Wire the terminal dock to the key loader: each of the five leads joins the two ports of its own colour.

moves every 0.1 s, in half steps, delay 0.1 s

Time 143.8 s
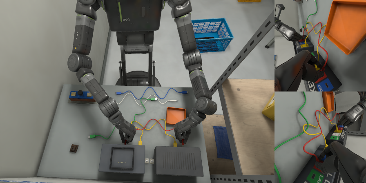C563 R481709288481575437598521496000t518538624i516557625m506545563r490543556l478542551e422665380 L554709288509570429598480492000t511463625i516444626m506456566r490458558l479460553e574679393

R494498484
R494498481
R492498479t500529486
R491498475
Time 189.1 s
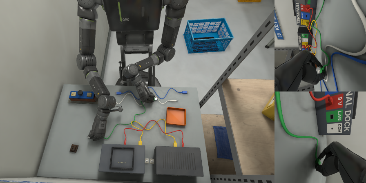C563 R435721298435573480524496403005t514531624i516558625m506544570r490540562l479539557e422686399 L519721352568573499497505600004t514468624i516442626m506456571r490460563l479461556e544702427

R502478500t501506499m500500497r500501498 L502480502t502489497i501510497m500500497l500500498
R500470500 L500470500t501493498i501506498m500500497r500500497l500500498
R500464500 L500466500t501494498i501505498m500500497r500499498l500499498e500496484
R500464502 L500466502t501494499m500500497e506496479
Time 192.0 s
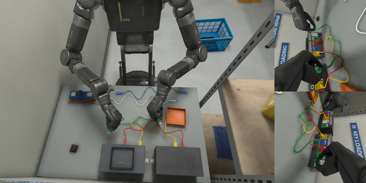C563 R465703304476573436592496461004t514532624i516558626m506545563r490543556l478542551e401677399 L524702312525574438591503541002t511466624i517443626m507455563r490457556l478458551e587682405

R530500495502466500500 L511500449500544502500
R524508483502466500500 L511508447500544502500
R517514474500468498500t503515495i502486494m500500499 L510514441500542502500
R510520465500474498500t503514496i502487495 L506520441500538502500
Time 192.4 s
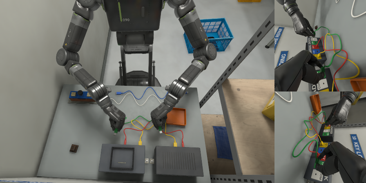C563 R471704301491574433598496482004t514532624i516558626m506545563r490543556l478542551e400672394 L525704301507574433599504514003t513467624i516443626m507455563r490457556l478458551e591671397

R502522464500478498500t503515496i502486495 L502522443500532502500
R500520466500484500500t502514496i502487496 L499524454500528500500t507475490i504524489m500500499
R497516472500488500500 L498520464500522500500t506483495i502517494
R498508484500492500500t502513496 L498512480500514500500t506487496i502513496
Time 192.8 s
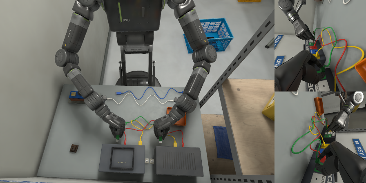C563 R471709294499574432600496494004t514533624i516558626m506545562r490543556l478542551e403668389 L525709291494574433600504496003t514467624i516442626m507455562r490457556l478458551e585668390

R499502494 Lt504486496
hold
Lt501487496i502514495
hold
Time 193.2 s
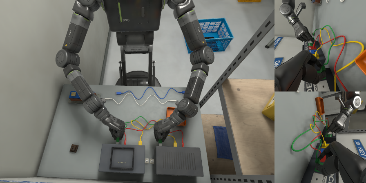C563 R471709293500574432600495495004t515532624i516558626m506545562r490543556l478542551e404668388 L525709290492574434600504493004t517467624i517442626m507455562r490457556l478458551e583668389

hold
hold
R498500504 L496498502t500486496
hold
hold
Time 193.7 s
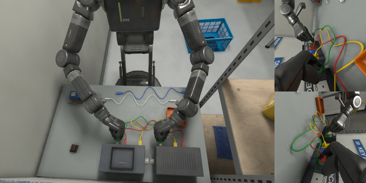C563 R471709293500574433600495495004t515532624i516558626m506545562r490543556l478542551e404668388 L525709290492574434600504493004t516468624i516442626m507455562r490457556l478458551e583668389

hold
R498498496494496499500 L500496498494500503500
R495498492490494497500 L501496494490500503500
R495498490 L501496492490500503500
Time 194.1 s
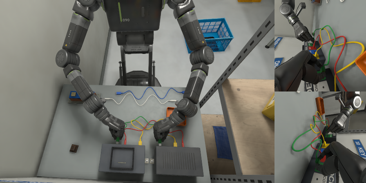C563 R471709292502572431600495497004t515532624i516558626m506545562r490543556l478542551e404668389 L525709290492573432600505493004t515468625i516442626m507455562r490457556l478458551e583669389

R497498492 L501496492
R497496494 L502496496
L502496498
R500496498t501514495i503485494 L500496498
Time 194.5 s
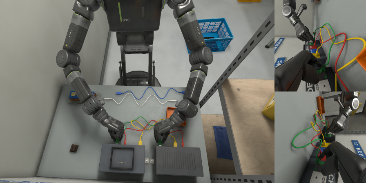C563 R471709291503571429600494498004t515533624i516558626m506545562r490543556l478542551e404668389 L525709288491571430600506493004t515468625i516442626m507455562r490457556l478458551e582669389

R504498498t501517494i503482493 L496498498
R504498498t500514495i502485494l500500499 L496498496
R500498496t501517494i503483493 L500498496t500483494i502517493
Rt501520493i504480492 L502498496t500481493i503520492
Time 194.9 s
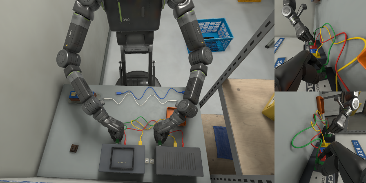C563 R471709291503571429600494498004t515532624i516558626m506545562r490543556l478542551e405668388 L524709288491571430600506493004t516468625i516442626m507455562r490457556l478458551e581669388

R497496494t501523492i504477490 L501498494t500478492i504522491
Rt501525490i503475488 Lt501476491i505525489
Rt503523491i500477489 Lt501474489i505528487
R502498498t505525490i502476488 Lt501473489i506529486
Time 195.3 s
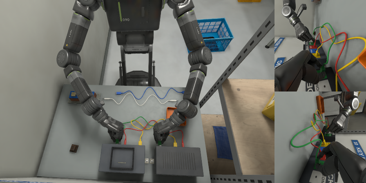C563 R470709290503571429600494498003t513533624i518557626m506545562r490543556l478542550e405668388 L524709288491571430600506493003t516467624i516442626m507455562r490457556l478458551e581669388

Rt506528489i505473487
Ri505473487
hold
L500496498
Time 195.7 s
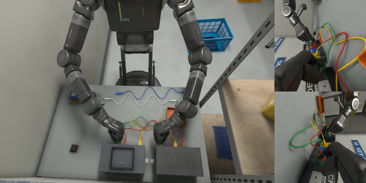C563 R471709290503571429600494498003t514533624i516557625m506545562r490543556l478542550e405668388 L524709288491571430600506493003t516466624i516442626m507455562r490457556l478458551e581669388

L498496500
L498498502
L498502500t500473488
L500502502t500477491i505526488
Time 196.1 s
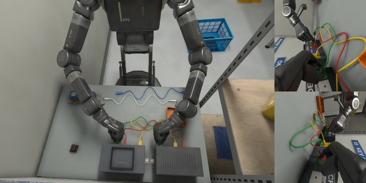C563 R471709290503571430600494498003t514533624i516557625m506545562r490543556l478542550e405668388 L524709288491571430600506493003t515467624i516442626m507455562r490457556l478458551e581669388

L502500502t499485495i503518493
L504498502t500487496i503516494
L504498502t501488496i503515494
L504496502t501487496
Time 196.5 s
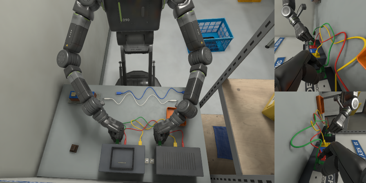C563 R471709290503571429600494498003t514533624i516557625m506545562r490543556l478542550e405668388 L525709288491571430600506493004t513467624i516442626m507455562r490457556l478458551e581669389

L504494502i502514495
L502492502t502486496
L500492500
L498492500
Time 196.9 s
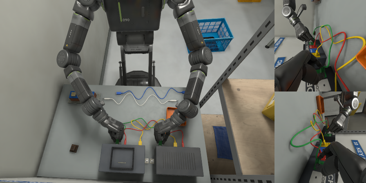C563 R471709290503571429600494498003t514533624i516557625m506545562r490543556l478542550e405668388 L525709288491571430600506493004t512468624i516443626m507455562r490457556l478458551e582669389

hold
L496494500t503483495i502516494
L496498500t503486496i502514495
L494500501t503483495i503516494
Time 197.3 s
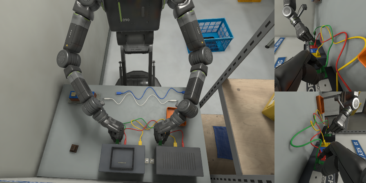C563 R471709290503571429600494498003t514533624i516557625m506545562r490543556l478542550e405668388 L525708288491571430600506493004t513468624i516443626m507455562r490457556l478458551e582669388

L496502502t502480493i503519492
Lt501486496i501513495
L500500502
L502498500
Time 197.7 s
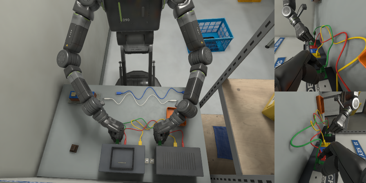C563 R471709290503571429600494498003t514533624i516557625m506545562r490543556l478542550e405668388 L524709288491571430600506493004t513468624i516443626m507455562r490457556l478458551e581669388

L502498498
L502498496
Lt502484495i502515495
Lt503481494i503517494
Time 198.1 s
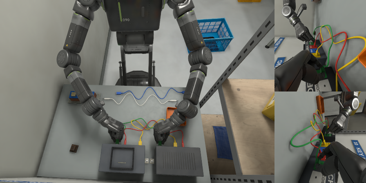C563 R471709290503571429600494498003t514533624i516557625m506545562r490543556l478542550e405668388 L525709287491571430600506493004t513468624i516443626m507455562r490457556l478458551e581669388

Lt503478493i504520492
Lt503476491i504523490
Lt503474490i503526488
Rt506532485i506470484 Lt502469486i500530484m500500501
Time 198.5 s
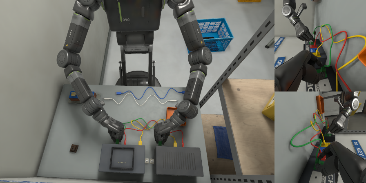C563 R471709290503571429600494498003t514533624i516557625m506545562r490543556l478542550e405668388 L525709287491571430600506493003t515467624i520443626m507455562r490457556l478458551e581669388

R500500500t506535483i507467481 L498498500t504464483i504535480
Rt506536482i507466480 L498498498t505464482i506536479
R499502494 L497498494t506464482
R499500488 L497498490
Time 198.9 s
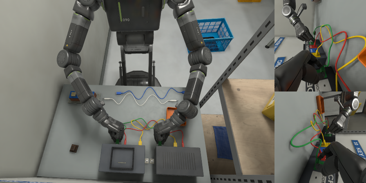C563 R471709290503571429600494498003t514533624i516557625m506545562r490543556l478542550e405668388 L525709287491571430600506493003t514467624i517443626m507455563r490457556l478458551e581669388

R498498484 L499498486
R498496482 L498498484
R496498480 L500498482
R496500480 L500498480
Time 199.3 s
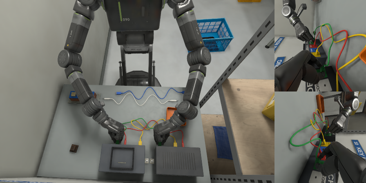C563 R471709289503571430600494498003t516534624i516557625m506545562r490543556l478542550e407668387 L524709286491571430600506493002t515466624i517443626m507455563r490457556l478458551e579668387

R496500476 L500498478
R495500474 L502498476500500500500
R495500474
L502500478
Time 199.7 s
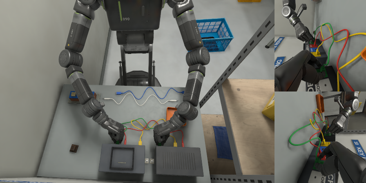C563 R471709288503571430600494499002t517534624i516558625m506545562r490543556l478542550e409667386 L524709285490571431600506492002t516466624i517442626m507455563r490457556l478458551e577667385

hold
R494502479 L500500484
R497502486 L499500492
R499502494 L498500500
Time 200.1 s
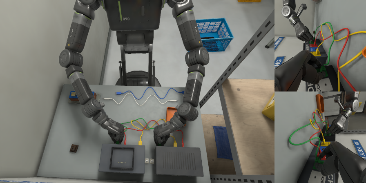C563 R471709288503571430600494499002t518534624i516558625m506545562r490543556l478542550e408668386 L524709285490571431600506492002t516466624i517442626m507455563r490457556l478458551e576667385

R499502494 L498500500
hold
hold
Lt503466484i507535480
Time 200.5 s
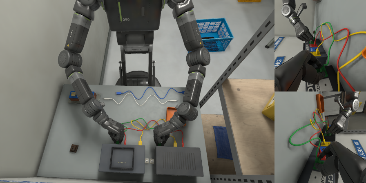C563 R471709288503571430600494498002t517534624i516558625m506545562r490543556l478542550e407668386 L524709285491571430600505492003t515467624i516443626m507455563r490457556l478458551e578668386

R495500492 L498498500t501483494i503518493
R491498493 L498498502t501500500i501500500
L500498504t501501500i500499500
L501498506t500501500i499498500
R493498489 Lt500501499i499499499
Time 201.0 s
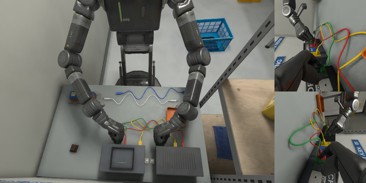C563 R471709288503571430600494499002t517534623i516558625m506545562r490543556l478542550e407668387 L524709285491571430600506492006t515469624i517440626m507455563r490457556l478458551e579668386

R492498483 L499498506t500503499i499498499
R492498479 Lt500506500i499492499m500500503r500501502l500501501
R491498475 Li499493500m500501507r500502506l501502505
R491498473 Lt500502501m500501504r500501505l501501504
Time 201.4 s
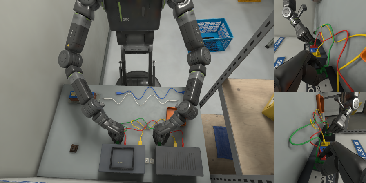C563 R471709288504571430600494499002t517534623i516558626m506545562r490543556l478542550e408668386 L524708287491571430600506492012t515473624i516435625m507455565r490458557l478459552e579668387

R491498469 Li499499500m500501506r500501503l501502504
Li500501500m500500505r500502503l501501504
R489500471 Lm500500505r500502504l501501504
Li500501500r500501503
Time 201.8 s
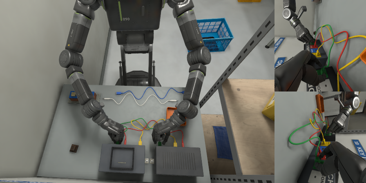C563 R471709288504572430600494499002t518535623i517558626m506545562r490543556l478542550e409667386 L524708287491571430600506492014t515474625i515433626m507457572r490460562l479461557e579668387

R491500475 Lr500500502
R492500485 Lr500499501
R495500494 Lr500499501
R496500496
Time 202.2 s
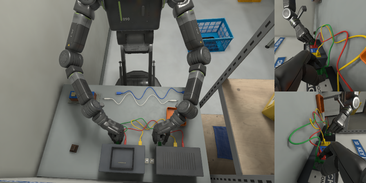C563 R471709288503571430600494499002t518535623i517559626m506545562r490543556l478542550e408668386 L524709287491571430600506492014t515474625i515433626m507456573r490460565l479461559e579668387

Lm499500501
hold
hold
R496498498498498500500
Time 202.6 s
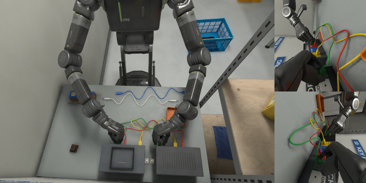C563 R471709288503571430600494499002t517535623i516559626m506545562r490543556l478542550e407668386 L524709286491571430600506492014t515474625i515433626m506456574r490460566l479461559e579668387

R496498502498492500500
R494498503500490500500
R494498503500488500500e500494496
hold
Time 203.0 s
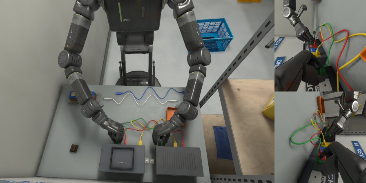C563 R471709288506571430600494503002t516535623i516559626m506545562r490543556l478542550e407668387 L524709286491571430600506492014t515474625i515433626m506456574r490460566l479461559e579668387

hold
hold
R498498498t504530486i507467482r500501499
R497498494t503523491i505474488m500501499
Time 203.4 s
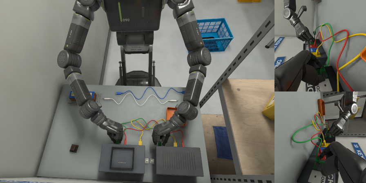C563 R470709288508571430600494506002t516535623i516559626m506545562r490543556l478542550e407667386 L524709286491571430600506492014t515474625i515433626m506456574r490460566l479461559e579669387

R495498492t502520493i504477490
R495498488t502525490i505473487
R492500485t503529487i506469484m500499501
R492500483t503533484i505465481
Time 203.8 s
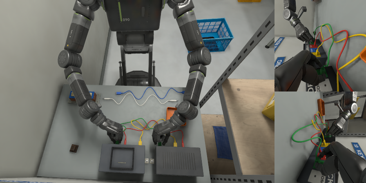C563 R470709288509571430600494506003t517535623i517559626m506546562r490544555l478542550e408667386 L524709286491571430600506492014t515474625i515433626m506456574r490460566l479461559e579668387

R492500481t504536481i507462477
R492500479t503539479i508459474
R492500479t503539479
R492500477
